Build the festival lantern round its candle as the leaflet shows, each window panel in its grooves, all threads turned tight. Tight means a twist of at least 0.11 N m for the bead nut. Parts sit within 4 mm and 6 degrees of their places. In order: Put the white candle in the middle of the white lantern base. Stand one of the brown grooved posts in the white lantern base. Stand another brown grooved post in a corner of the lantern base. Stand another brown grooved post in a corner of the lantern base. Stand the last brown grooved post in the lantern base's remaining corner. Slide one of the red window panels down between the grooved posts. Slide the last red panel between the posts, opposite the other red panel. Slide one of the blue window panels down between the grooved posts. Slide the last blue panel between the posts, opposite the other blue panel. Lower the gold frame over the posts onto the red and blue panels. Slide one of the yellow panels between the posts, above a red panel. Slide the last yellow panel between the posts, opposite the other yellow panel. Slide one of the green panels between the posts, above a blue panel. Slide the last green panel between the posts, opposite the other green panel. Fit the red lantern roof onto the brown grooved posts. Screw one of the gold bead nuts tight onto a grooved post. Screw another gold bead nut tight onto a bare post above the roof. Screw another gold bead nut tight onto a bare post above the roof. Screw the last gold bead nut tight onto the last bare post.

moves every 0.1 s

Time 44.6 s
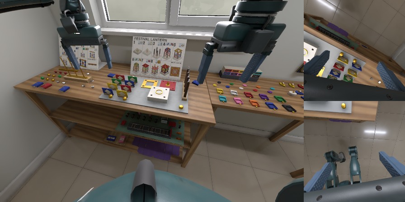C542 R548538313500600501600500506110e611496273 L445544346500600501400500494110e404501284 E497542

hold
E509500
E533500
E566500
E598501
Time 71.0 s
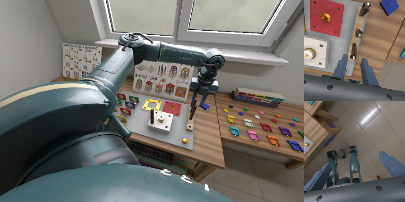C541 R593540246500600501567500426110e600499172 L553597351500600500595500469030e478532351 E548542

hold
L500502500
hold
hold
L500502500
L499506500
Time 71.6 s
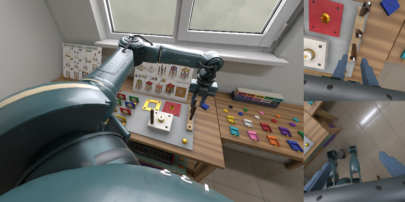C541 R593541246500600501567500426110e600499172 L553598351500600500595500469030e478534351 E548542

L499515499501500500500
L499523499
L500526500
L500524500
L500516500
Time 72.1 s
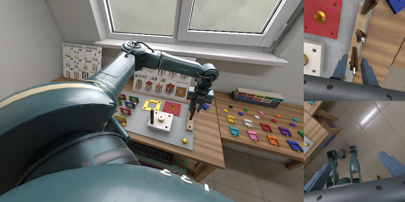C541 R593541246500600501567500426110e600499172 L553608351500600501595500469030e479539351 E548542

L500508500
hold
hold
L500500500500500500469
hold
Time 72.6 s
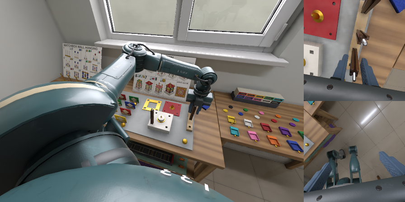C541 R593541246500600501567500426110e600499172 L553612351500600501595500469025e479540351 E548542

L500501500
hold
hold
hold
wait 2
L500490500
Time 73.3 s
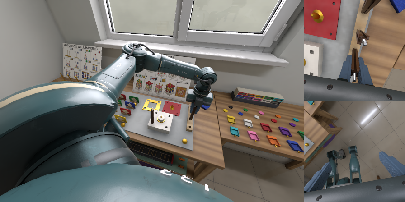C541 R593541246500600501567500426110e600499172 L553612351500600501595500469013e480540351 E548542

L500479500
L498473501
L494475501
L483485503
L470495506
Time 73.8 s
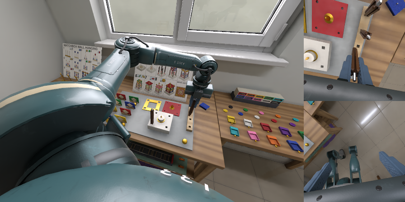C541 R593541246500600501567500426110e600499172 L549601351500600501595500469013e474535352 E548542

L456500509
L445500510e446499501
L440500511e443501497
L441500510e442503492
L444501510
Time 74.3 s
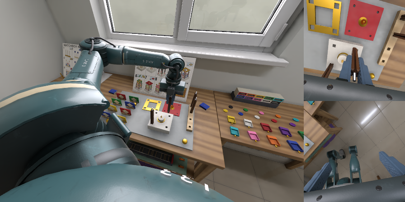C541 R593541246500600501567500426110e600499172 L517601357501600501595499469013e445536351 E548542

L450502509
L464501507
L478501504
L490501502
hold
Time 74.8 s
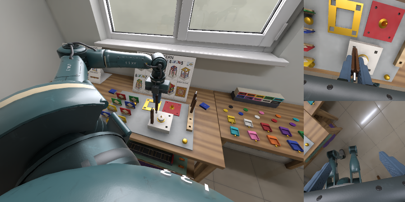C541 R593540246500600501567500426110e600499172 L503601359500600501595500469013e429538346 E548542

hold
hold
L500501500
L500503500
L500505501
L500505501
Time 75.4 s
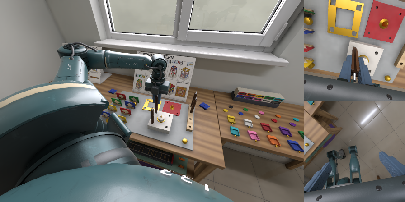C541 R593540246500600501567500426110e600499172 L503603360500600501595500469013e429539346 E548542

L500505500
L500505499
L500505500
L500505500
L500505500
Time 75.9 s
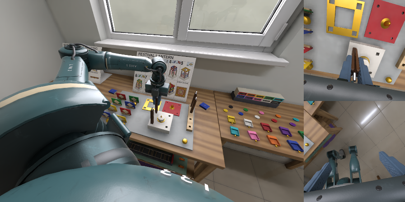C541 R593540246500600501567500426110e600499172 L503605360500600501595500469013e430539346 E548542

L500506501500500500500
L500506501
L500506500
L500504500
hold
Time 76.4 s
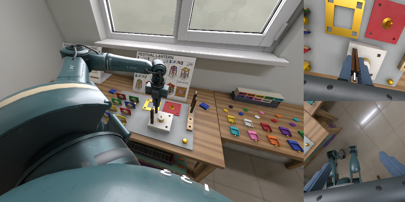C541 R593540246500600501567500426110e600499172 L503608360500600500595500469013e430540346 E548542

hold
L500500500500500500514
hold
hold
hold
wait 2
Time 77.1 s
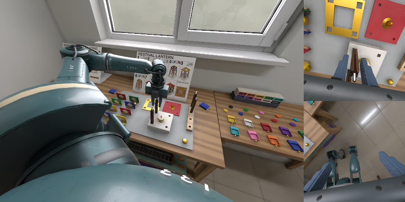C541 R593540246500600501567500426110e600499172 L503608360500600500595500469027e430540346 E548542

L500495500
L500489500
L500478500
L500469501
L500465501
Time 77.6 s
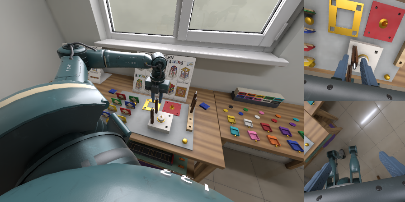C541 R593540246500600501567500426110e600499172 L503599360500600500595500469027e429538345 E548542

L501465500
L508473501
L518483501500500500503e519489507
L534492503e532486511
L549497504
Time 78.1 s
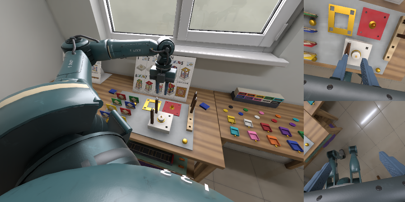C541 R593540246500600501567500426110e600499172 L508587360500600500595500469030e437533348 E548542

L559501504
L564501504
L565501505
L564503505
L554509504
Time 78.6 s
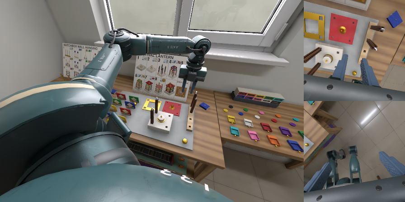C541 R593540246500600501567500426110e600499172 L545587363500600500595500469030e471530352 E548542

L541515503
L524520502
L511522501
L502518501
L500512501
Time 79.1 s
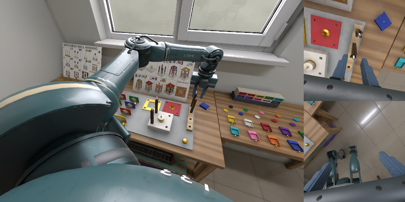C541 R593540246500600501567500426110e600499172 L557596364500600500595500469030e483534350 E548542

hold
hold
L500500500
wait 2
L500503500
L500507500
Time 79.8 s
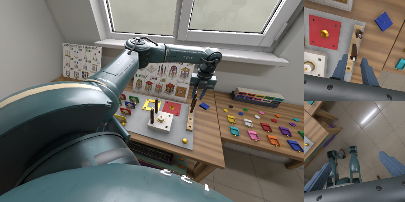C541 R593540246500600501567500426110e600499172 L557598364500600501595500469030e483535350 E548542

L499516500
L499523499e502505500
L500526499e504509500
L501523500e504511500
L500516500
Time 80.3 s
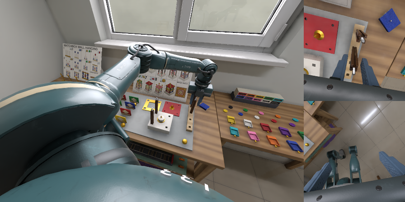C541 R593541246500600501567500426110e600499172 L557610364500600501595500469030e485541350 E548542

L499508500500500500469
L499503500
L500501500
hold
hold
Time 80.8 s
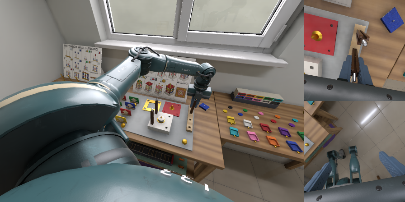C541 R593542246500600501567500426110e600499172 L557613364500600501595500469014e485542350 E548542

L500493500
L500484500
L499474499
L495471497
L486479490
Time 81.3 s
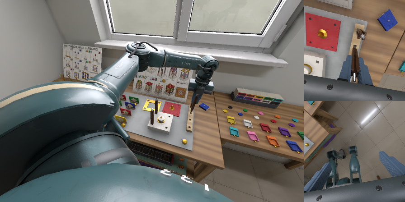C541 R593542246500600501567500426110e600499172 L556603363500600501595500469013e482538350 E548542

L475490483
L462496475
L454499468
L450501465
L450502465e453499499
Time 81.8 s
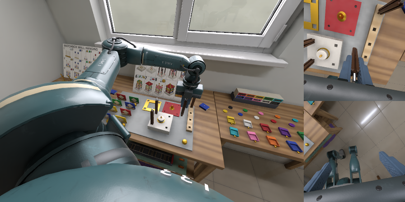C541 R593542246500600501567500426110e600499172 L538601351501600501595500469013e461536353 E548542

L453503467e459499496
L458505470
L469504478
L481503487
L491502493
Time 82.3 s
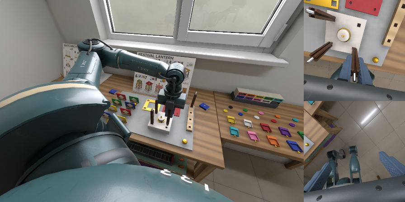C541 R593541246500600501567500426110e600499172 L516602335500600501595500469013e443536350 E548542

hold
hold
hold
L501501500
L501503501
L501505501
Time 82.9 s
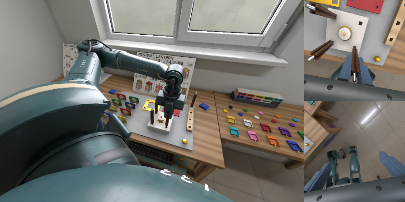C541 R593541246500600501567500426110e600499172 L516602334500600500595500469013e443537350 E548542

L501506500
L500506500
L500505500499500500500
L500505500
L500505500
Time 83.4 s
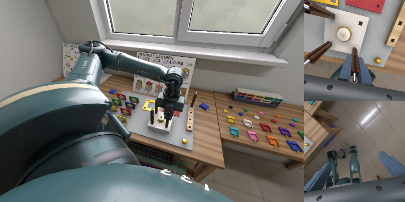C541 R593541246500600501567500426110e600499172 L516605335500600499595500469013e444538351 E548542

L500505500
L500505500
L500505500
L500505500
L500504500
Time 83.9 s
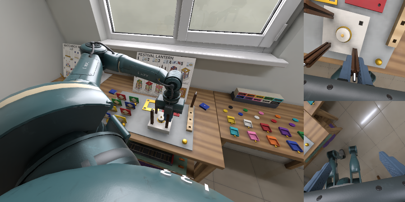C541 R593541246500600501567500426110e600499172 L516609334500600499595500469013e444539351 E548542

L500502500
hold
hold
L500501500500500500514
hold
hold
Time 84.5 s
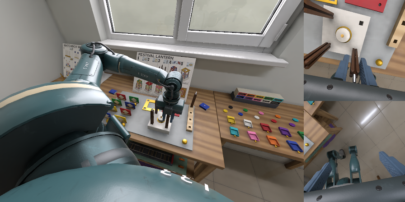C541 R593541246500600501567500426110e600499172 L516609335500600499595500469028e444539351 E548542

hold
hold
hold
L500493500
L500483500
L500470500
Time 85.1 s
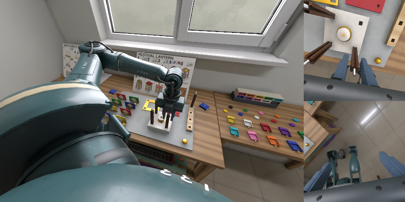C541 R593541246500600501567500426110e600499172 L516604334500600499595500469027e443538351 E548542

L500460501
L501460502e499484498
L504468504
L513481511
L522492520500500500503
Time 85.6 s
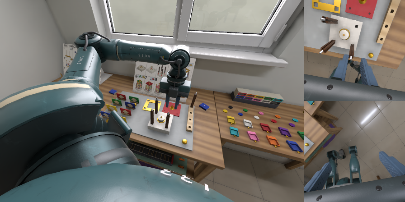C541 R593541246500600501567500426110e600499172 L520588338500600499595500469028e444532350 E548542

L532498530
L540500537
L544501540
L544501540
L543501540e545498498
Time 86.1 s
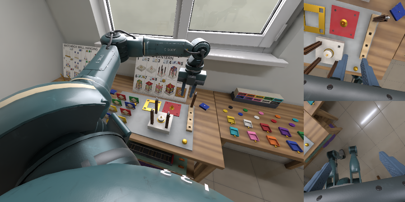C541 R593541246500600501567500426110e600499172 L541587359500600499595500469030e464531352 E548542

L544501541
L541501538
L537503534
L527513525
L516523515
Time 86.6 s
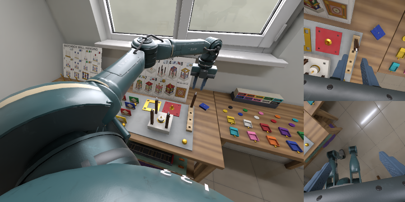C541 R593542246500600501567500426110e600499172 L560591376500600499595500469030e490534348 E548542

L507525508
L502522503
L501513501
hold
L500500500
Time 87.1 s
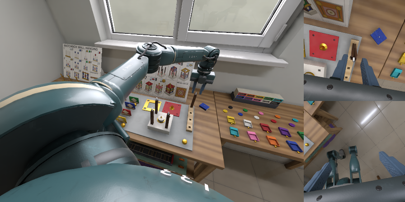C541 R593542246500600501567500426110e600499172 L561599377500600500595500469030e493538347 E548542

hold
hold
L500502500
L500506499501500500500
L499515499
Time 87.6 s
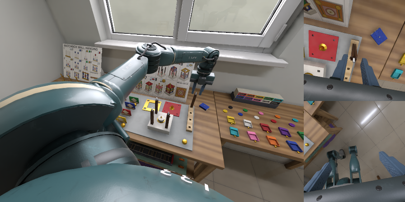C541 R593542246500600501567500426110e600499172 L561600377500600501595500469030e492539347 E548542

L499523499
L500526500
L500525500
L500517500
L500509500
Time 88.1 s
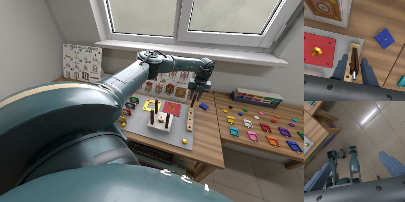C541 R593542246500600501567500426110e600499172 L561612377500600501595500469030e493544347 E548542

hold
hold
L500500500500500500469
hold
L500501500
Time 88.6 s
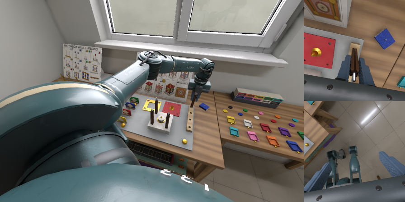C541 R593542246500600501567500426110e600499172 L561613377500600501595500469018e493545347 E548542

hold
hold
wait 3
L500484500
L499469499
L493471496
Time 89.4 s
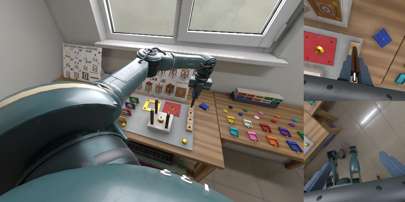C541 R593542246500600501567500426110e600499172 L561606377500600501595500469013e492542347 E548542

L485484491
L472493485
L459497477e451489512
L450499471
L447500468
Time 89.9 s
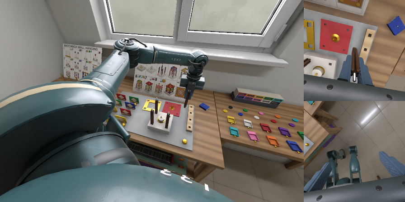C541 R593542246500600501567500426110e600499172 L543602366501600502595500469013e470536352 E548542

L449501469
L454502473
L466502480
L479501488
L491501494
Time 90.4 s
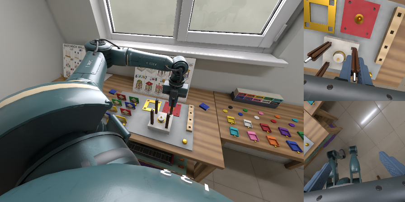C541 R593541246500600501567500426110e601499172 L523602354501600501595500469013e448537352 E548542

hold
hold
hold
L500501501
L499503501
L499505500499500500500
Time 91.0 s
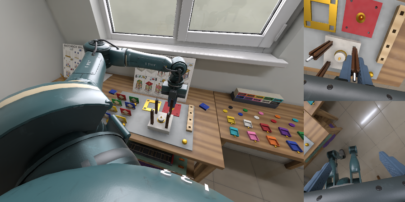C541 R593542246500600501567500426110e600499172 L522603353500600501595500469013e448537351 E548542

L499505500
L500505501
L500505500
L500505500
L500505500
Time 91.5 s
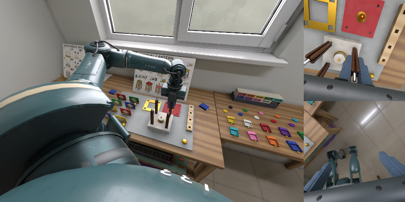C541 R593542246500600501567500426110e600499172 L522606353500600500595500469013e448538352 E548542

L500506500
L500506500
L500505500
L500505500
L500504500
